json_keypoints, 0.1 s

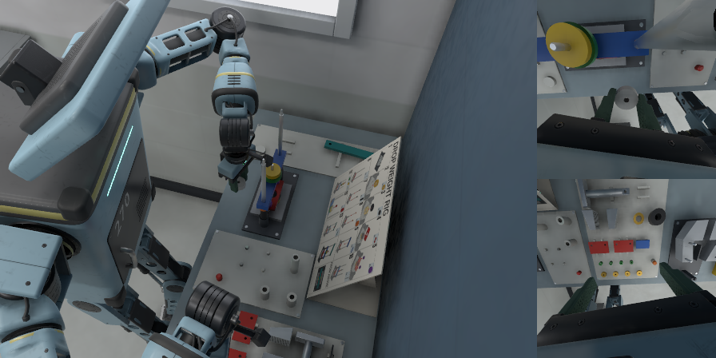R 320 -260 254, 0 0 -100, 0 -100 0, 110. L 288 204 162, 0 -1 -100, -45 -89 0, 36. Base. Camera 432 -503 1182, -5 58 -81, 100 9 1
{"right": {"points": [320.5, -259.7, 373.7, 320.3, -194.6, 253.7, 320.2, -324.6, 253.6]}, "left": {"points": [288.2, 204.7, 282.3, 275.6, 178.8, 162.4, 300.9, 229.1, 162.2]}, "base": [0.0, 0.0, 0.000]}

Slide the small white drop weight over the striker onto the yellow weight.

{"right": {"points": [320.2, -259.9, 374.0, 320.2, -194.8, 254.1, 320.0, -324.8, 254.0]}, "left": {"points": [313.7, 233.0, 317.3, 304.0, 212.4, 197.2, 323.3, 254.3, 197.4]}}
